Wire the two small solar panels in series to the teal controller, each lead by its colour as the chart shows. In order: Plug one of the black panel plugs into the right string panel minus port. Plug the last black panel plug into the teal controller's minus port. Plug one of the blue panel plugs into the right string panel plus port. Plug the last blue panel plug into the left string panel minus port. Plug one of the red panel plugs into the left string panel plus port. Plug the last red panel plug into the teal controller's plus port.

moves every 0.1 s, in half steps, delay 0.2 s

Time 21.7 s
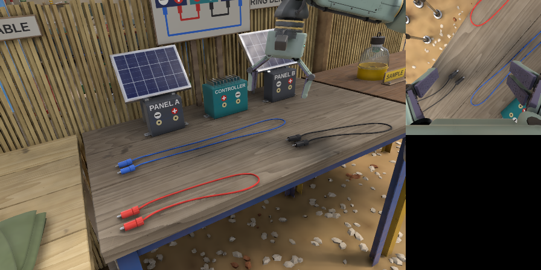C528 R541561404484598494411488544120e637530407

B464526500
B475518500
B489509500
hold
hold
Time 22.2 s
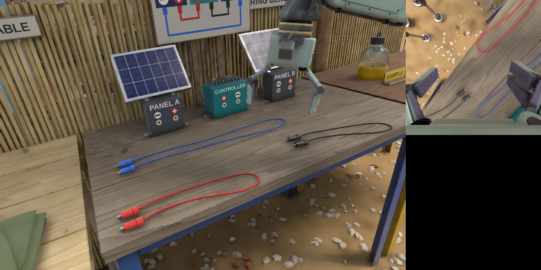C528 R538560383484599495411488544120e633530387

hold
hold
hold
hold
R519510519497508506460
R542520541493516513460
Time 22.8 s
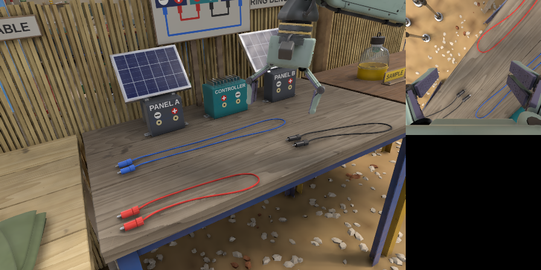C528 R538561384484599494411488544120e633530387

R563528559490524519460
R572534571487528523460
R576536575485530524460
R575536573487528523460
R575536573487530523460
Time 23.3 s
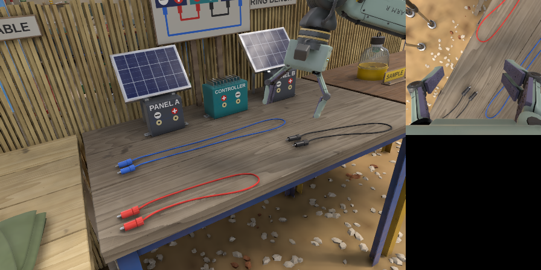C528 R551567397468594491423480560096e651549379

R572534571487528523460
R572534571487530523460e538564452
R568532568487530523464e529554457
R563532562487530523500
R553530556487528523500
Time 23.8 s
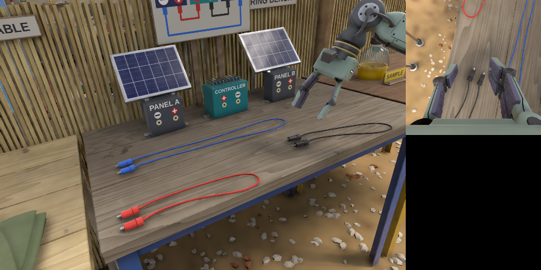C528 R570576416446584491447475581051e663568367

R543534550488528520500
R532538547490526519500
R513544536491520514500
R497544524494512510500
R493528513498506505500
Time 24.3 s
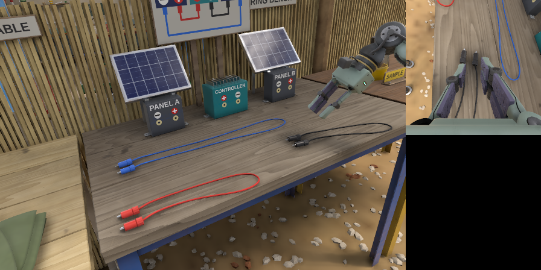C528 R582585429430571497472477593028e665581360

R497510504
hold
hold
R481512494
R462526488499502498500
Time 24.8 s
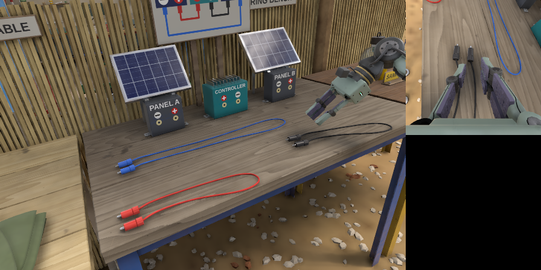C528 R581590432427569499477477595028e664584360

R450538486
R451540490
R463540495
R477534499
R489520501
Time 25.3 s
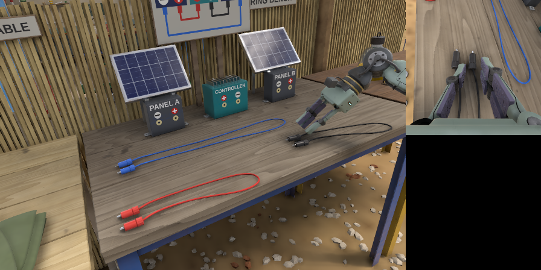C528 R571598429428569499478478595028e662589361

R496506500
hold
hold
R500502500
hold
R501504502
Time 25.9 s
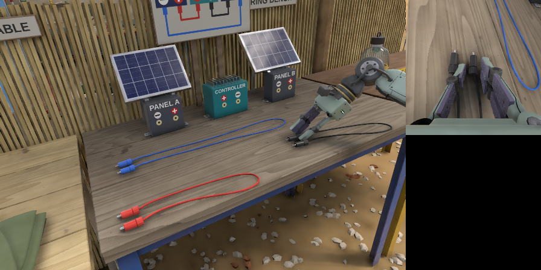C528 R569601429428569499478478595028e662591361

R501504502
R500506500
R500504500
R500500500
hold
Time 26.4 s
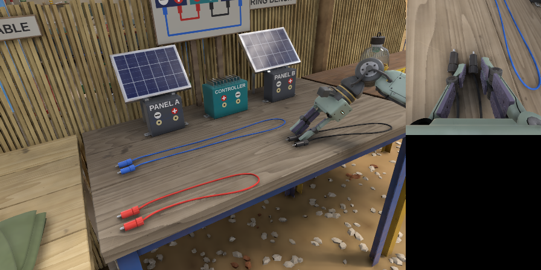C528 R569602430428569499478478595028e661591360

hold
hold
hold
hold
R498500501500500500472
R497498499
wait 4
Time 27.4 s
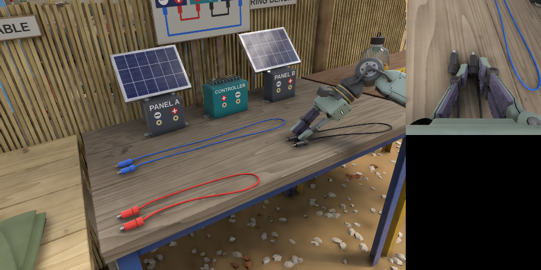C528 R568602430428569499478478595018e661591361

hold
R503472501498510501500
R506446506498520501500
R510444519496528502500
R514460538496534505500
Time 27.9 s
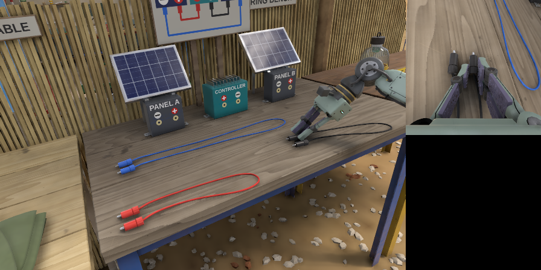C528 R569598430428569502482479596016e663588360

R517478557494536506500
R521486568496538505500
R522488579495540503500
R523490581495538503500
R522490584495538503500
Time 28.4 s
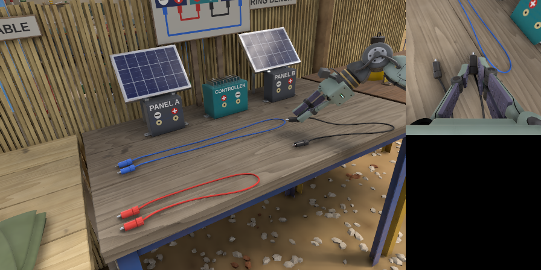C528 R573590442429567521513483598016e664583361

R524492583496540505500
R522490584496540505500
R524490583496540505500
R524490583495540503500
R523492581495540503500
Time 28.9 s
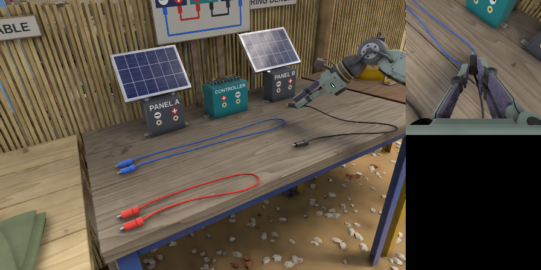C528 R579587464437567540545489588016e661577367

R518494572496538502500
R516496564496540502500
R511498555495538503500
R509502554496538505500
R502512572496534502500
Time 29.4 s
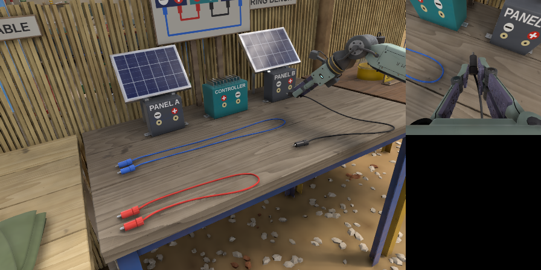C528 R584586483453568556573495568016e657569374

R497522588496530502500
R490526578496524502500
R489524556498520501500
R492514527500512500500
hold
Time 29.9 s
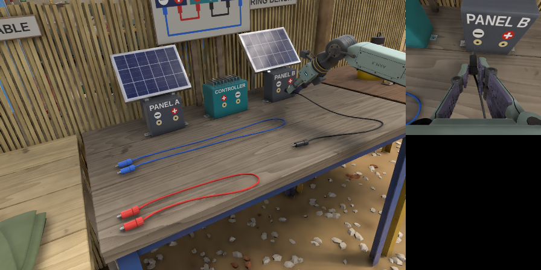C528 R583590501466569564588500547016e646566385

hold
hold
hold
hold
R497504504
R496508509
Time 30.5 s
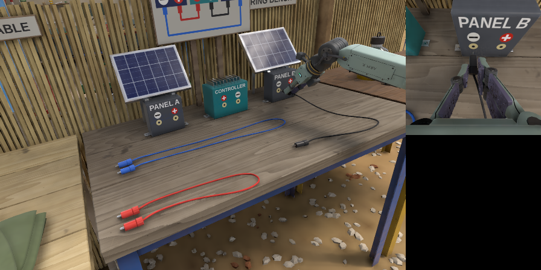C528 R583591503469569565590500543016e645566386

R493506513
R493502513
R495500512
R495500512
R493500513
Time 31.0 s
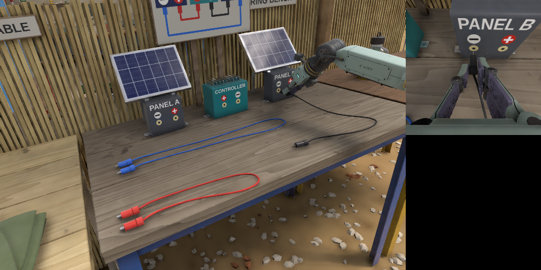C528 R581592506469569565590500544016e642566388

R493498513
R494498514
R493498517500500500500
R492500518
R491500521
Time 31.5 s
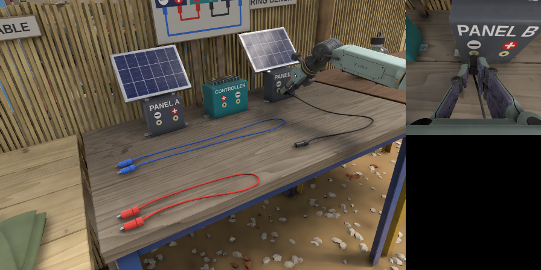C528 R580592509469570564590500544016e639565390

hold
hold
hold
R498500505505502502506
R501500497
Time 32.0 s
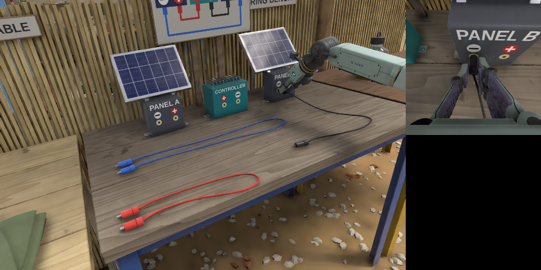C528 R579592510469571563590500544016e637565391

R503502496
hold
hold
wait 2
R502500499497500499511
R500500500
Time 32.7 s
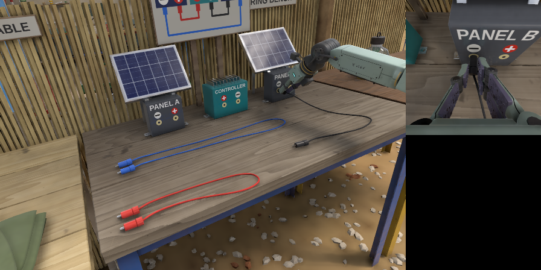C528 R579592510469569566590499543017e639565390

hold
R501496497500498500500
R508476480502492499500
R512456459504484498500
R514456445504476498500
